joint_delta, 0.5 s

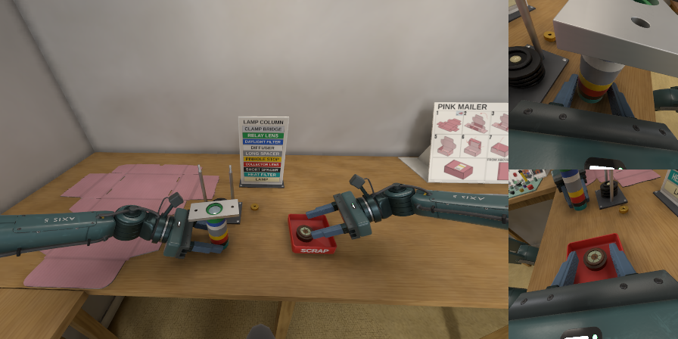R joints 95 57 -123 95 -10 46 -105, 457 -146 50, 1 89 -45, 100 0 1, 55. L joints 85 61 -115 110 -21 24 -95, 426 109 21, 16 -87 -46, -98 -18 0, 52. Torso joints 354. Base. Camera 118 2 451, 83 2 -56, 3 -100 0

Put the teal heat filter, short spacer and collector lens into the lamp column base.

R511385526395533520549493 L497499502498501501497484 B500500500
